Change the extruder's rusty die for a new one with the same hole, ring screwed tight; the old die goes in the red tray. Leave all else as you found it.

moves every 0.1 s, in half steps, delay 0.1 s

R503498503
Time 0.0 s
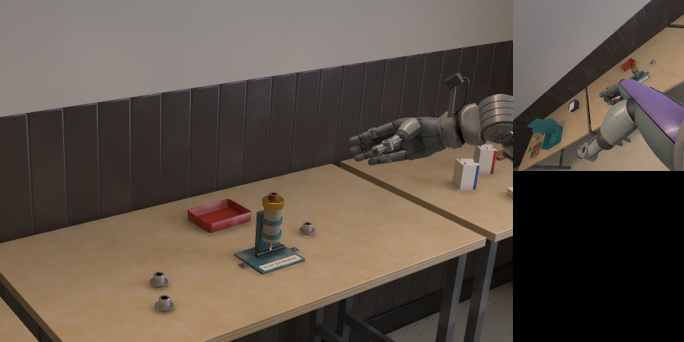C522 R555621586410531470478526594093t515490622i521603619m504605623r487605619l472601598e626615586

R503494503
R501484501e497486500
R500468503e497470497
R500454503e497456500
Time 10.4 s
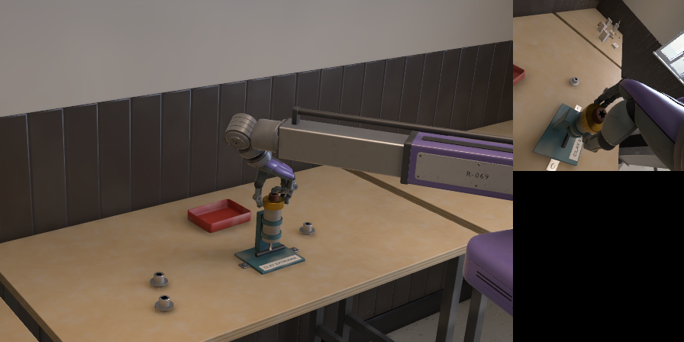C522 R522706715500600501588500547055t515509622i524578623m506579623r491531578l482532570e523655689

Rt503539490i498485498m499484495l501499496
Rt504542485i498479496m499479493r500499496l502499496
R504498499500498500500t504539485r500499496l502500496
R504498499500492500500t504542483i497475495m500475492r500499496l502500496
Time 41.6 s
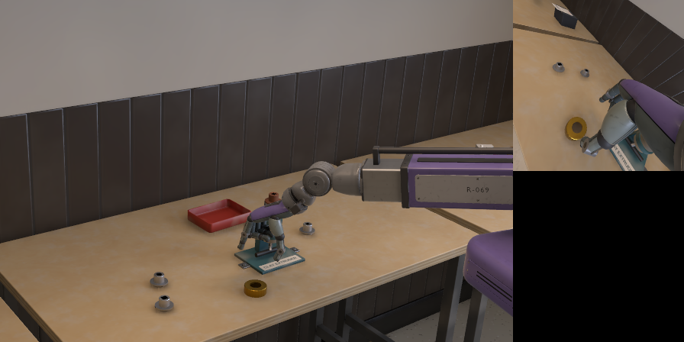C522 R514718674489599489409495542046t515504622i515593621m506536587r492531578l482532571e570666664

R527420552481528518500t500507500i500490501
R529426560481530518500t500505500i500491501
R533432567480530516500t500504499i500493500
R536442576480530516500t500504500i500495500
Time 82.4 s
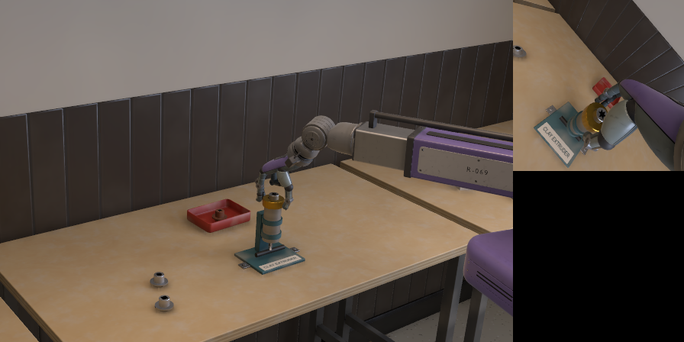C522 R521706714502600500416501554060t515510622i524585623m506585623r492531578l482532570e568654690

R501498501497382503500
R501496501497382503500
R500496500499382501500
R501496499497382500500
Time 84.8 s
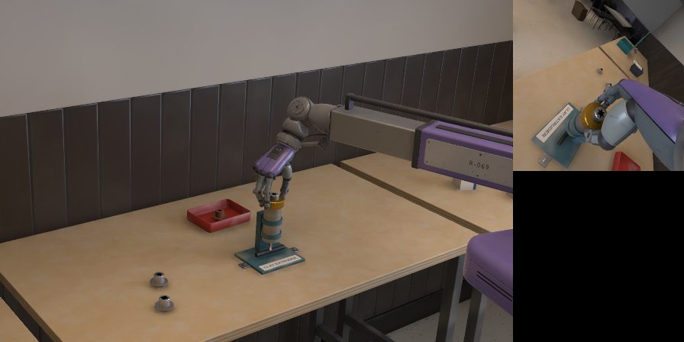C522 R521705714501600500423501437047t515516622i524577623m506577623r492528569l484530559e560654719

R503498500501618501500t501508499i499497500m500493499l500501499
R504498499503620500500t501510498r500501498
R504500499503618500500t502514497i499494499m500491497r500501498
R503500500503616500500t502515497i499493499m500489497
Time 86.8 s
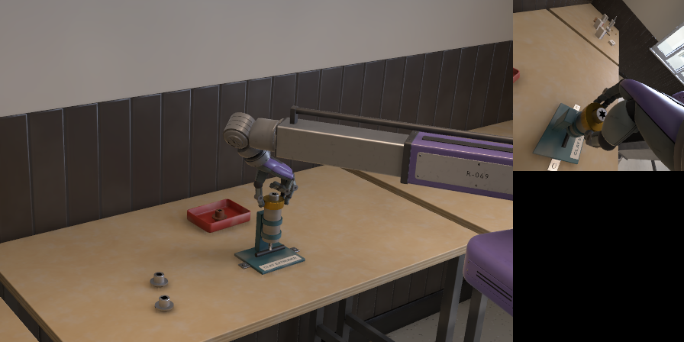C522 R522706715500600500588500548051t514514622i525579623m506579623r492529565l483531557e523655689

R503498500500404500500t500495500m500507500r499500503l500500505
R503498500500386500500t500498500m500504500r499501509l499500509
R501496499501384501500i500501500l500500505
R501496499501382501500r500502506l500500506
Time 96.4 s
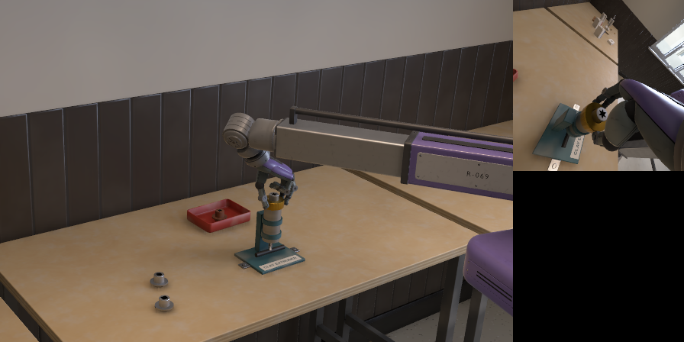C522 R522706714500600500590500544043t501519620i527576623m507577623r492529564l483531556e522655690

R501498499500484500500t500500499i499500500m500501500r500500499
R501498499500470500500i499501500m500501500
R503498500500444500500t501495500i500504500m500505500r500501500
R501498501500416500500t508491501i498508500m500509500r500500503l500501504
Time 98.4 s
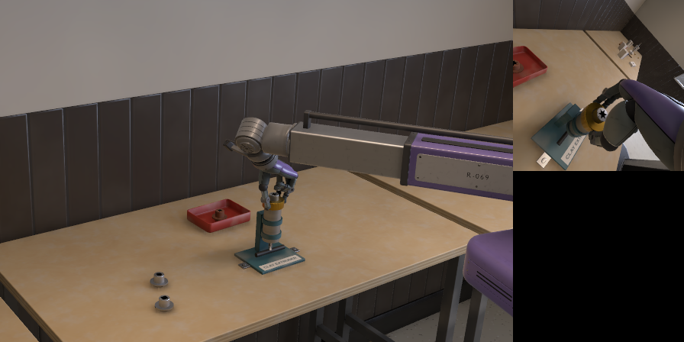C522 R522706714500600500571500570045t507517621i525577623m506577623r492528568l484530558e528655684

R500496503500544500500t519546480i496473494m499474491r500500497
R500496503500536500500t521546479r500500497
R501496501499522501500t525545480l501500500
R500496500499512501500t527541483i494477495m499477493
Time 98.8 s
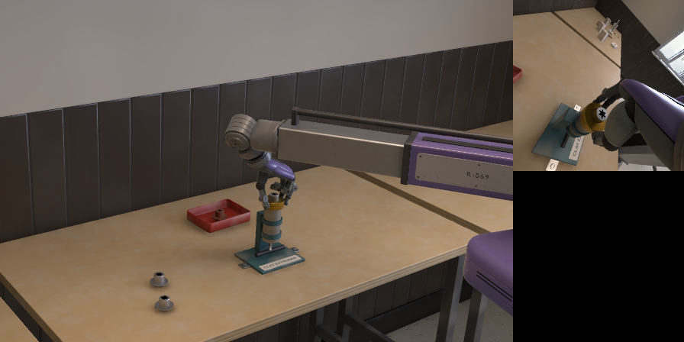C522 R522706714500600501588499547041t501519620i527575623m506576623r492528566l483531557e523655689

Rt528537486i494479496m499480494r500501497
Rt527532490i494481497m500483495
Rt525527493i494483497m500485496
R498498504499502501500t512514498i498491499m500493498r500500499
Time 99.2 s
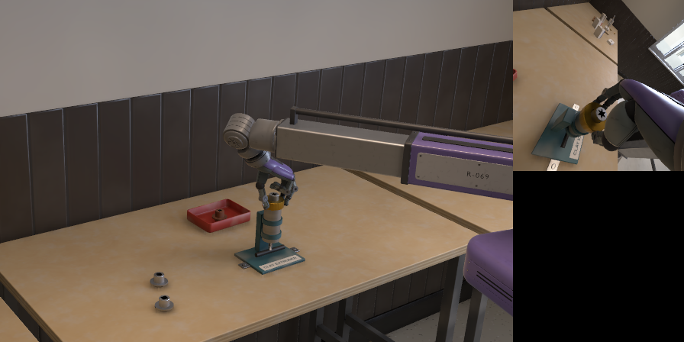C522 R522706714500600500590499544042t503519621i525576623m506575623r492529565l484531556e522655689

R497498506499498501500t498500500i502499500m499500500r500500501l500500501
R497498506500496500500i502500500m499501500l500500501
R497498503500494500500t499500500i502500500l500500501
R499498501500492500500t501500500i501500500m500501500r500500499l501500500
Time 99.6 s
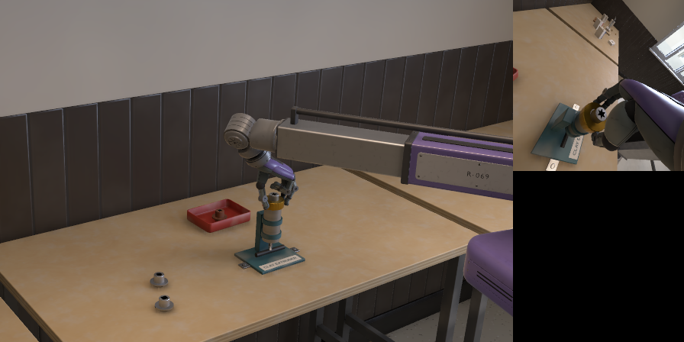C522 R522706714500600500589500546045t501517621i526578623m505577623r492529566l483531557e522655689

R501496501499492501500t501499500i501500500m500501500l501500500
R501486501t502495499i500504499m500504499r499500500l500500501
R503470500t508492500i498507499m501508499r499501506l499500502
R503456500501494501500t511491501i498509500m501511500l499500508
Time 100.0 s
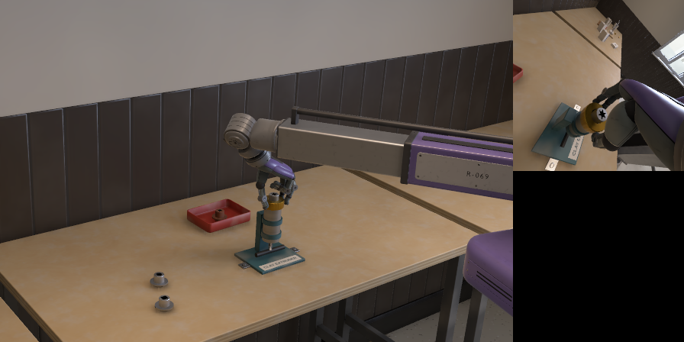C522 R522705715500600500587500550048t501516621i527579623m505579623r492529566l484531557e523654689

R503450500501486501500t510492501i498509500m501511500l500499508
R501452499500476500500t506493501i498508499m500509500r500502507l499501509
R501456499500468500500t503496500i499504499m500504500l499501507
R503462500500464500500t502498500i499501500m500501500r500501503
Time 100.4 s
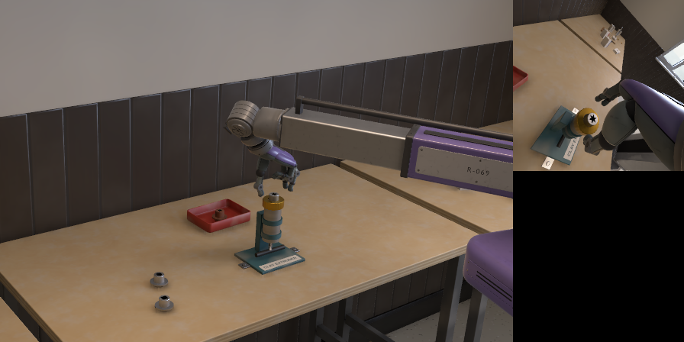C522 R522697715500600500582500557070t513506622i525590623m506592623r491530573l483531565e525647687

R503464500500462500500m500498500r500501502
R503464500500464500500r500500501l500501502
R501466499501464501500
R501470499501468501500
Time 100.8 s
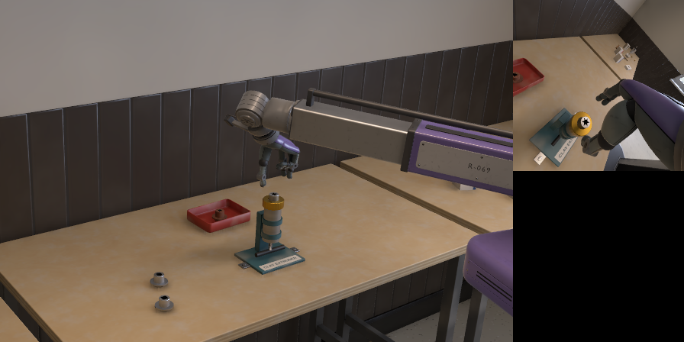C522 R522689715500600500565500576073t515504622i524591622m506592623r491531578l482532569e530640683

R501474499500474500500
R503484500500484500500
R503492500
hold
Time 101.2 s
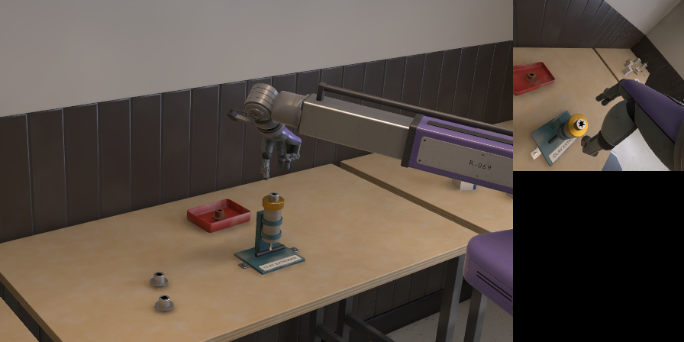C522 R521685715500600500551500586073t515504622i524591622m506591623r491531578l482532570e534637680

hold
hold
hold
hold
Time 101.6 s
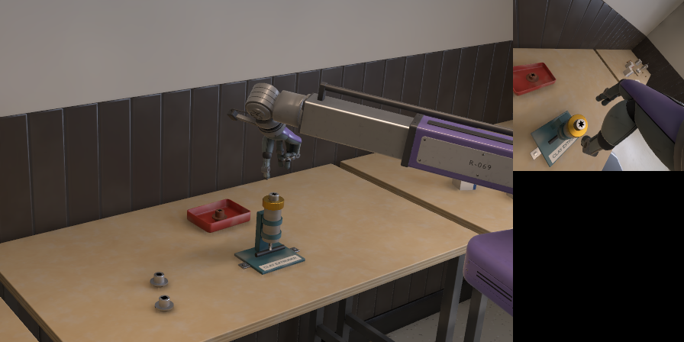C522 R521685715500600500550500586073t515504622i524591622m506591623r491531578l482532570e535636680

hold
hold
hold
hold
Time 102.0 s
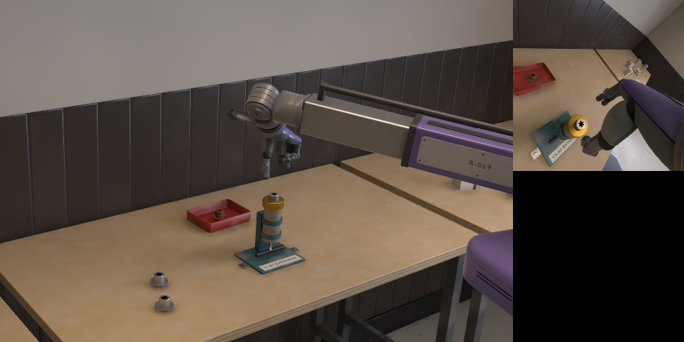C522 R521685715500600500550500586073t515504622i524591622m506591623r491531578l482532570e535636680

hold
hold
hold
hold
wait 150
done
